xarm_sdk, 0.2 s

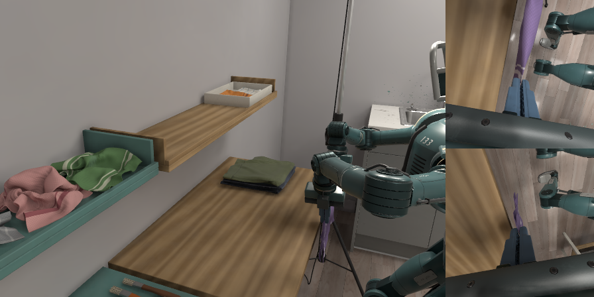R 373 -59 927, -7 26 -96, -100 -3 7, 3. L 365 180 927, -5 -27 -96, -100 -2 6, 3. Base. Camera 243 1227 1509, 38 -86 -33, -91 -41 1
right.set_servo_cartesian([373.4, -59.1, 927.4, 176.1, 15.1, -89.3])
right.set_gripper_position(20)
left.set_servo_cartesian([364.6, 179.6, 926.5, 176.6, -15.3, -87.8])
left.set_gripper_position(19)
base.move(0.0, 0.0, 0.0)

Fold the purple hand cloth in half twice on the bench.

right.set_servo_cartesian([379.1, -58.8, 914.4, 174.5, 15.1, -88.7])
right.set_gripper_position(42)
left.set_servo_cartesian([367.1, 179.9, 913.5, 175.0, -15.3, -86.4])
left.set_gripper_position(43)
